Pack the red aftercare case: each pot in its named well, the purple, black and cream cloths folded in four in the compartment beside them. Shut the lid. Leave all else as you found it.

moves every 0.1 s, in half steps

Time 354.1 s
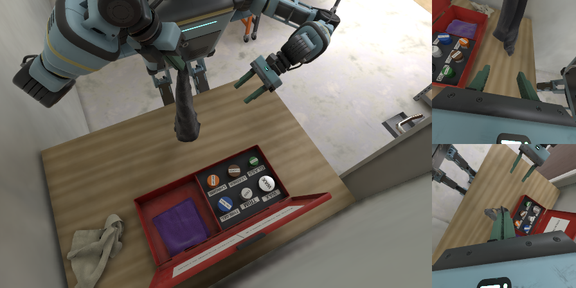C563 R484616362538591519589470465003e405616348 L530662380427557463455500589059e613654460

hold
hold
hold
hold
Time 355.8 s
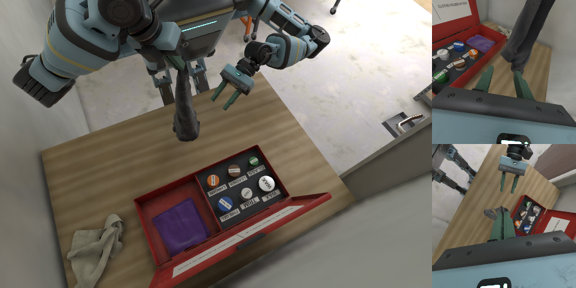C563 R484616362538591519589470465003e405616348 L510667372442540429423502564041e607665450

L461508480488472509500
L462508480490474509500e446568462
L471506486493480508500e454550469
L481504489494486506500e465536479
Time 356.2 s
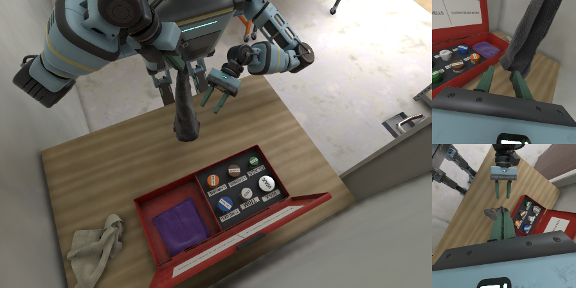C563 R484616362538591519589470465003e405616348 L503669368453532418413500550041e596679442

L489502494497492503500e480520491
hold
hold
hold
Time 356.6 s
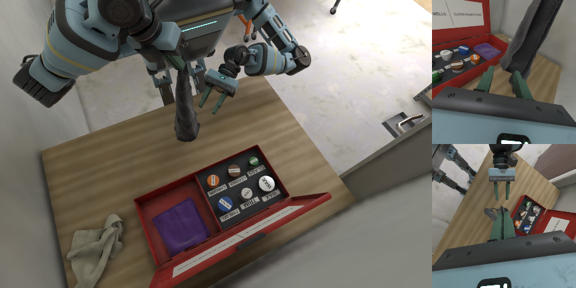C563 R484616362538591519589470465003e405616348 L502669368454531417412500548041e593681441

hold
hold
hold
R500500500500502500500
R500500500502506501500 L500500500500500500497
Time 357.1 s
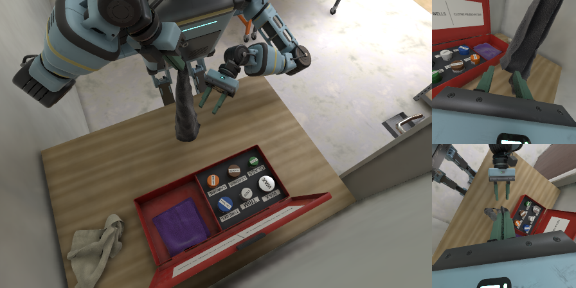C563 R484616362538591518588470464003e405616348 L502669368454531417412500548041e593681441

R500500500504512501500 L501500503
R502500501504518499500 L501498503500502500500
R502498501504522499500 L501498504500504500500
R502498501506524500500
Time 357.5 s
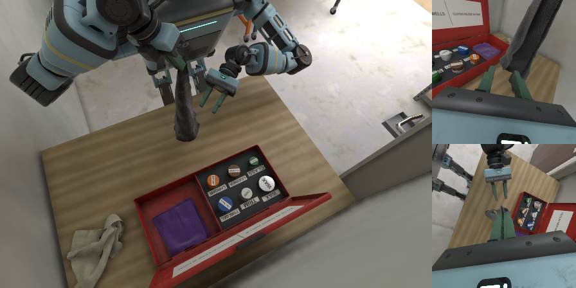C563 R485616362541590516582472450003e404616349 L502669368453531417413500549038e594681442

R500500500506526500500 L499500502500504500500
R500500500506526500500 L499500502
R500500500506526500500 L501500504500502500497
R500500500506526500500e489488507 L501498504500502500500
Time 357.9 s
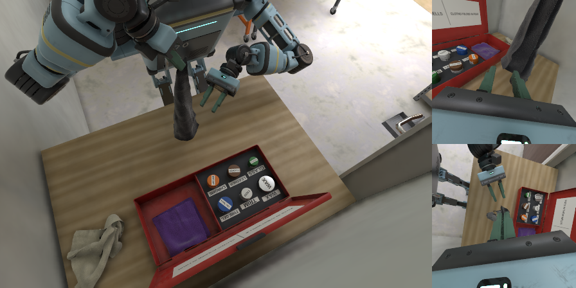C563 R485616362543589512570475434003e402615350 L502669369451531418414500551035e595680442

R500500500506526500500 L501498503500504500500
R500498500506524500500 L501498503
R500500500506524500500 L501500503500504500500
R502500501508526501500 L499500504
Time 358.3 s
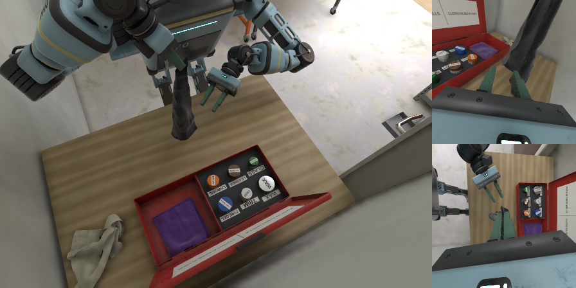C563 R485616362545589507556478420003e399613351 L502668370449531420415500553035e596679443

R500500500508526501500 L499500504500502500497
R500500500506526500500 L501500504500504500500
R500500500504526499500
R500500500506526502500 L501500503500502500500
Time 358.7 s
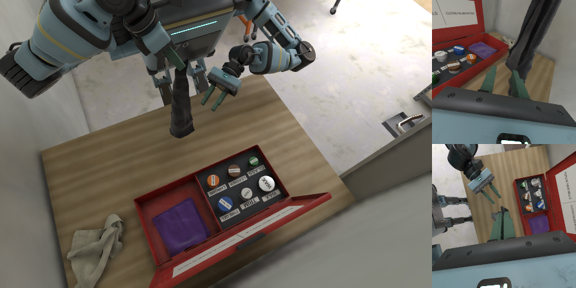C563 R485616362546589502539482410003e398612352 L502668370448531421417500555032e597678444

R500500500506524502500 L499498502500504500500
R500500500506524500500 L501498503
R500498500506526500500 L501500504500502500500
R500498500506526500500 L501500504500504500497
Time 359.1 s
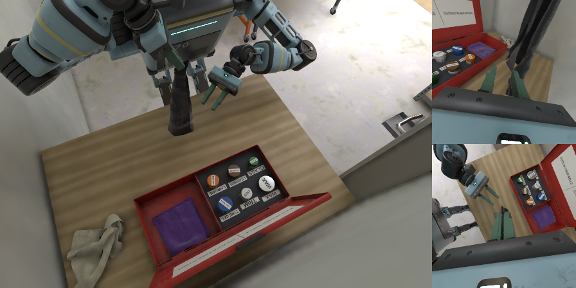C563 R485616362545589498521487403003e397610352 L502668371446531422418500557032e598677445

R500500500506526500500e491488507
R498502499506526500500 L501500503500502500500
R498500499506524500500 L499498504500504500500
R500498500506524500500 L499498504
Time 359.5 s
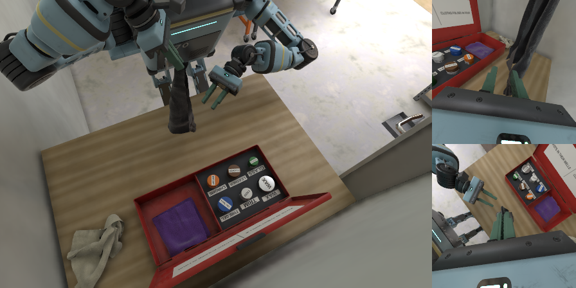C563 R484616362544589493502492400003e396608354 L502668372444531423419500559029e599676445

R500500500506526500500 L501500503500502500500
R500502500506526500500 L501500503500504500497
R500500500506526500500 L501498503
R498498499506524502500 L501500504500502500500
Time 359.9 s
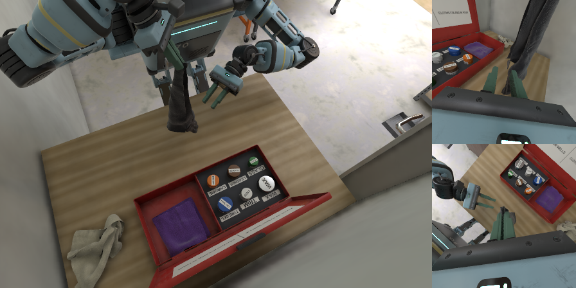C563 R485616362543590490484496401003e396606355 L503668372442531424421500561026e600676446

R498500499506522502500 L501500504500502500500
R500500500506520500500 L499500502500502500500
R500500500504514499500 L500498500500502500500
R500500500502510501500
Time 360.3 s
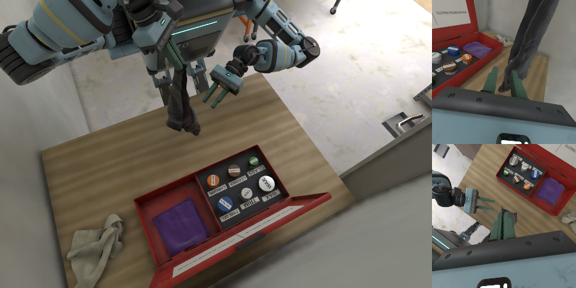C563 R484616362540591487469500405003e397605355 L503668373441531425421500562026e601675447

hold
R499500502
hold
hold
hold
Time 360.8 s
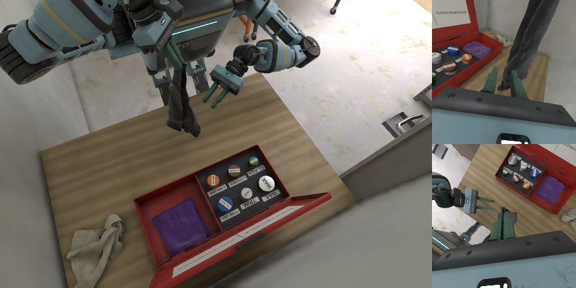C563 R484616362540591486468500405003e397604355 L503668373441531425422500562026e601675447

hold
hold
hold
hold
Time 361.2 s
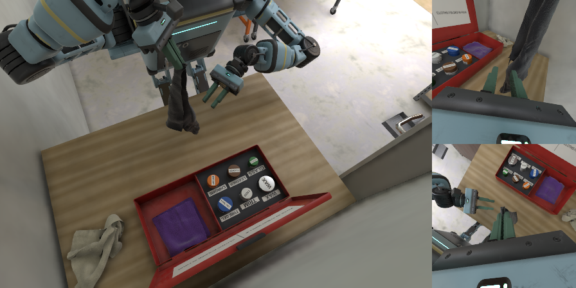C563 R484616362540591486468500405003e397604355 L503668373441531425422500562026e601675447

hold
hold
hold
hold
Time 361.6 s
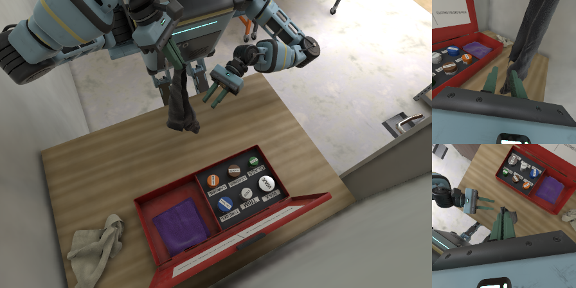C563 R484616362540591486468500405003e397604355 L503668373441531425422500562026e601675447

hold
hold
hold
hold
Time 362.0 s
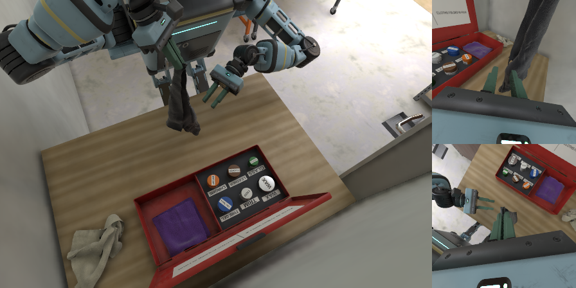C563 R484616362540591486468500405003e397604355 L503668373441531425422500562026e601675447

hold
hold
hold
hold
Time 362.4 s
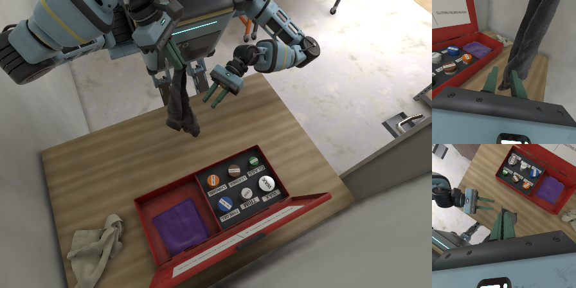C563 R484616362540591486468500405003e397604355 L503668373441531425422500562026e601675447

L500500500500502500500
L499502496500506500500
L500502487500512500500
L499502478500522500500
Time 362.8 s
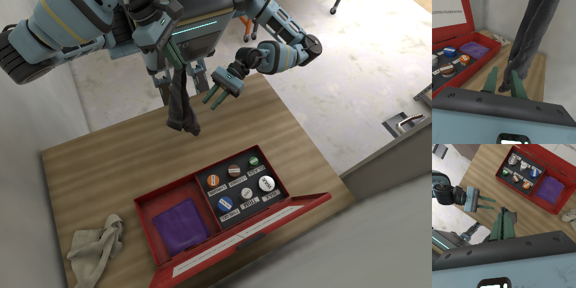C563 R484616362540591486468500405003e397604355 L502668371436531430426500567026e602673447

L499502474501528498500
L499502472501530498500
L501502475500530500500e518402479
L502500475502524501500e510410478
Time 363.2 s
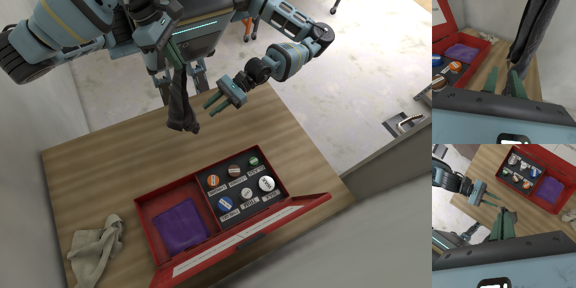C563 R484616362540591486468500405003e397604355 L502668365422532445443501582026e606656443

L506498477500518500500e498446480
L502502482501516498500
L500502481501518498500
L497500480500526500500
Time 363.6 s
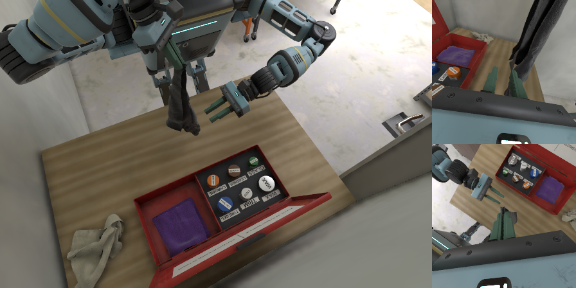C563 R484616362540591486468500405003e397604355 L503668360416533457454501589026e604652439

L493502478502530501500
L489502477500532500500
L486500480500532500500
L479502482500532500500
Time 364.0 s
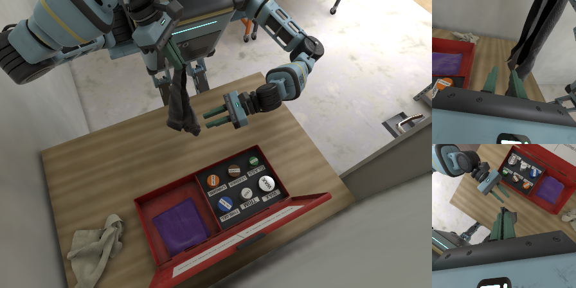C563 R484616362540591486468500405003e397604355 L500668356408533478477500597026e596662431

L473502482501532498503
L467502486501532498500
L468500489499530497500
L473502492499524497500
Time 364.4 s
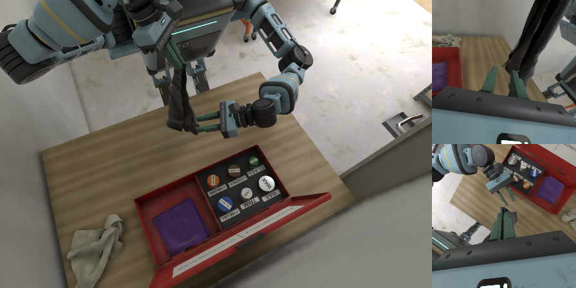C563 R484616362540591486468500405003e397604355 L493669353406534500500500600029e584663420

L479502495500516500500
L489500496500508500500
hold
hold
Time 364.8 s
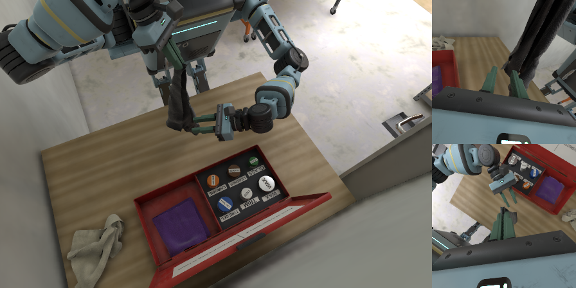C563 R484616362540591486468500405003e397604355 L491669352406534506506500600029e579663416

hold
hold
hold
hold
L500502500
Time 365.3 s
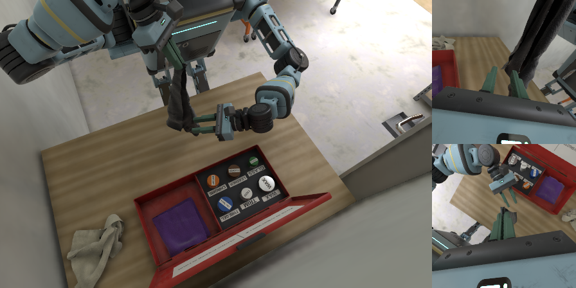C563 R484616362540591486468500405003e397604355 L491669352406534505506500600029e579663416

L491504501
L483508500e494498494
L477510500
L475512499
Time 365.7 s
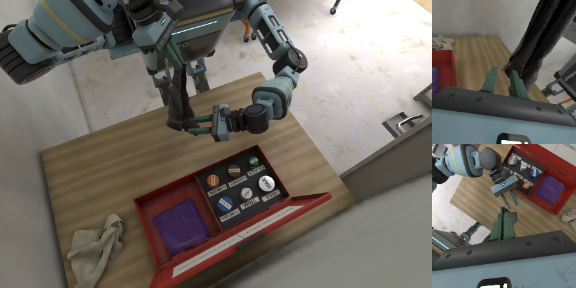C563 R484616362540591486468500405003e397604355 L487671352406534505506500600029e578663416

L474512501
L475512499
L475512499
L475512499
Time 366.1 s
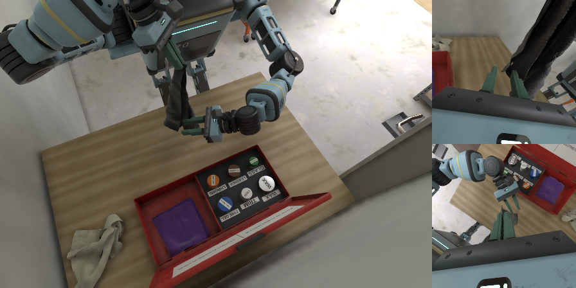C563 R484616362540591486468500405003e397604355 L482673353406534505506500600029e574665414

L475512499
L475512499
L477510500
L481508500
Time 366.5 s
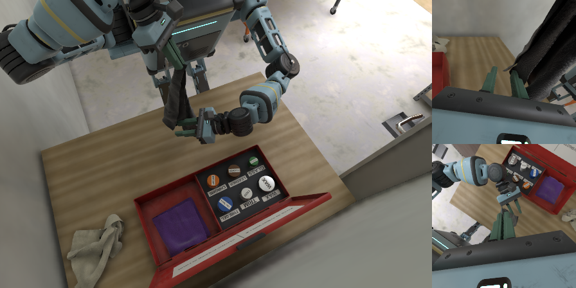C563 R484616362540591486468500405003e397604355 L477676353406534505506500600029e571666413

L489506500
L496502501
hold
hold
hold
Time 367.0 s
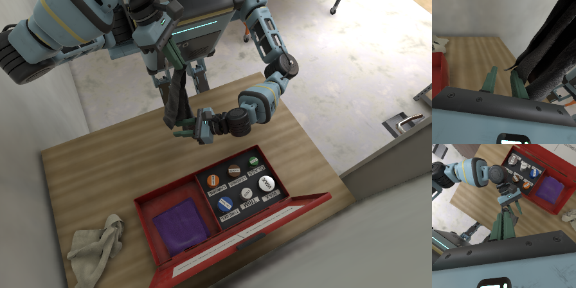C563 R484616362540591486468500405003e397604355 L476676353406534505506500600029e570667413

hold
hold
hold
hold
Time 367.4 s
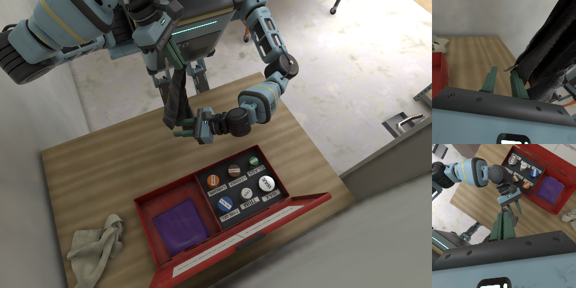C563 R484616362540591486468500405003e397604355 L476676353406534505506500600029e570667413

L511496498
L525490496e512488502
L536484494e518484504
L545482493e520486505
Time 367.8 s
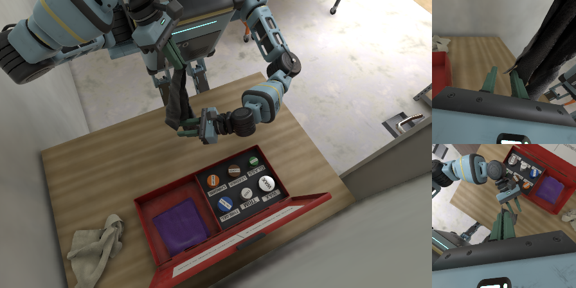C563 R484616362540591486468500405003e397604355 L480674352406534505506500600029e573665413

L549480494e521488507
L546476497e524488511
L540476506500490500500e539490522
L533474514500478500497
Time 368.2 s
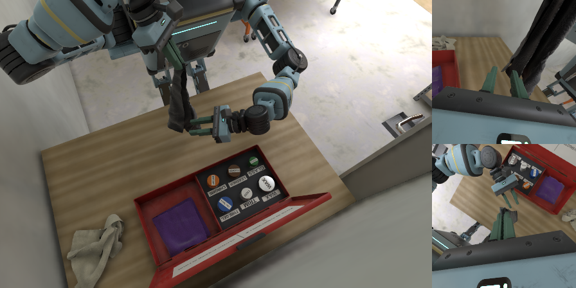C563 R484616362540591486468500405003e397604355 L490669351406534502503500600029e579662416

L528470523500472500500
L521470531500470500500
L518470532500470500500
L518470532500472500500
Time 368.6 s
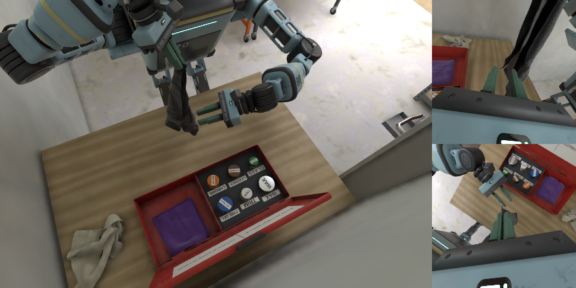C563 R484616362540591486468500405003e397604355 L495663357408534481480500598026e593659427

L516474527500476500500e543462539
L512482521502482501497e530466528
L505490510501490503500e517482517
Le505496504
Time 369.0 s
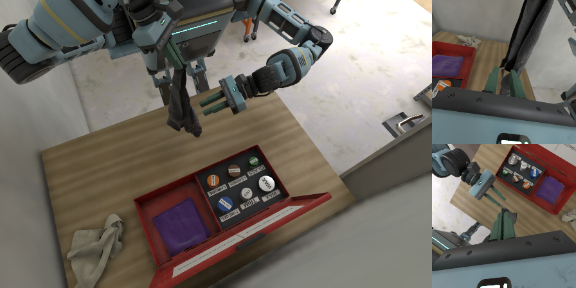C563 R484616362540591486468500405003e397604355 L498659362411534469467500594023e600652433

L500500500500500500500
hold
L500500500
hold
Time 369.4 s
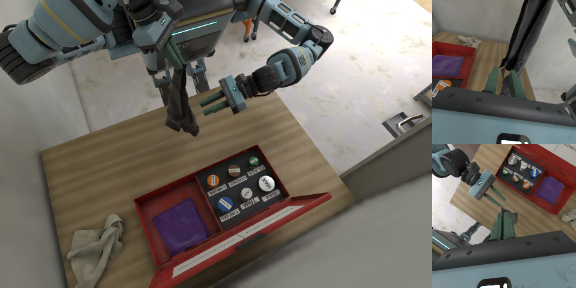C563 R484616362540591486468500405003e397604355 L498659362411534468466500594023e600652433

hold
hold
hold
hold
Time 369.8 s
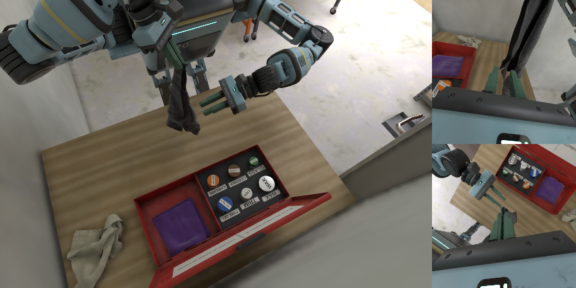C563 R484616362540591486468500405003e397604355 L498659361411534469467500594023e600652433

hold
hold
hold
hold
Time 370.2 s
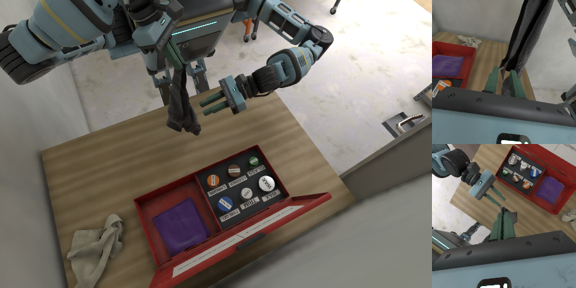C563 R484616362540591486468500405003e397604355 L498659361411534469467500594023e600652433

hold
hold
hold
hold
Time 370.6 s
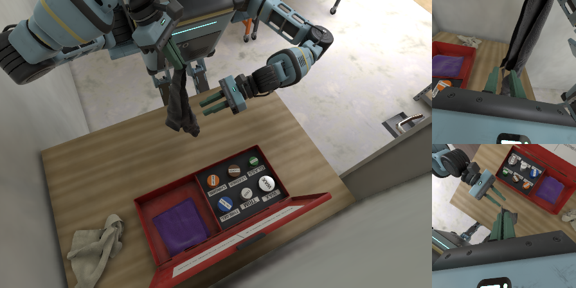C563 R484616362540591486468500405003e397604355 L498659361411534469467500594023e600652433

hold
hold
hold
hold
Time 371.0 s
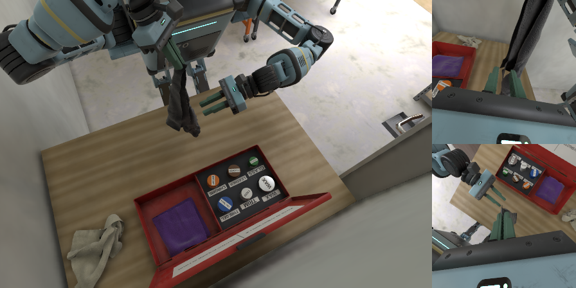C563 R484616362540591486468500405003e397604355 L498659361411534469467500594023e600652433

hold
hold
hold
hold
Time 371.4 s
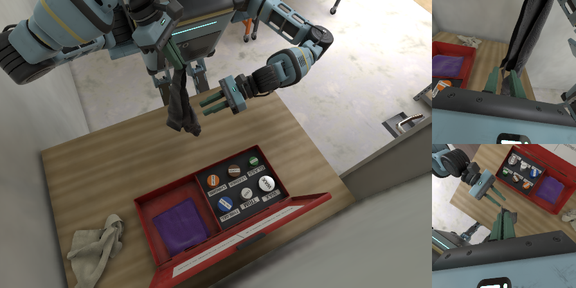C563 R484616362540591486468500405003e397604355 L498659361411534469467500594023e600652433

hold
hold
hold
hold
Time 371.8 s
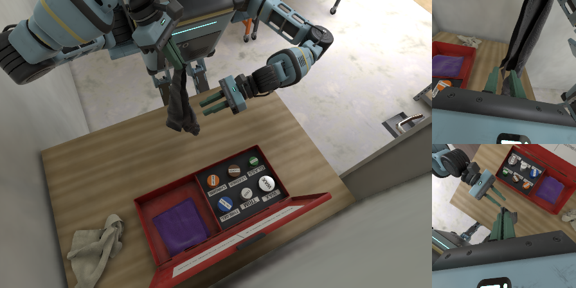C563 R484616362540591486468500405003e397604355 L498659361411534469467500594023e600652433

hold
hold
L492504497
L485506495
L479508493
